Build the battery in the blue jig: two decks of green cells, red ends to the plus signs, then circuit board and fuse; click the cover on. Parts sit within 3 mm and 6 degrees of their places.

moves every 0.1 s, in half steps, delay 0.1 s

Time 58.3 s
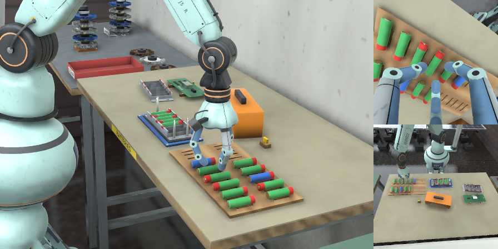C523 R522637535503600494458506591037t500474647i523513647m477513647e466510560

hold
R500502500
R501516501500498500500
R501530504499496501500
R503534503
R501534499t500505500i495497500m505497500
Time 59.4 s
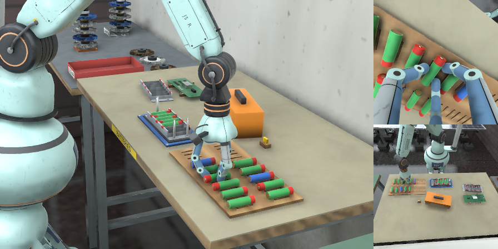C523 R522646536503600493457507590026t500478647i518510647m482510647e472515559

Rt500500499i494497499m505497499
R500500503i494497499m505497499
Rt500501500i494496499m505497500
Rt500501500m500499500
Ri495496500m499500500
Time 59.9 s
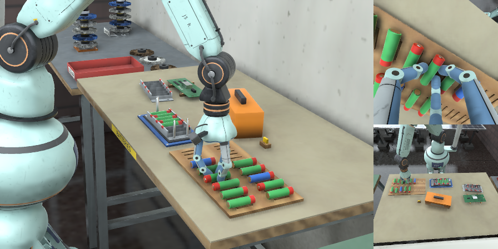C523 R522645536503600493457507590018t500475647i511507647m489507647e471515559

Ri495496499
Ri494496499
R500502500t500505498i495496496m505497498
Rt500509496i490493493m510494495
R500498500t500513495i486490490m514492492
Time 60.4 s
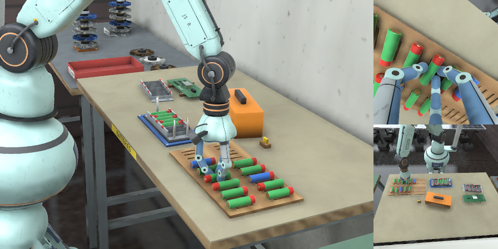C523 R522645536503600493457507590016t500475647i507506648m488507647e471515559

R500484500t500513495i488490491
R500468500
R500444500i490490492m509493494
R498424507
R489426526
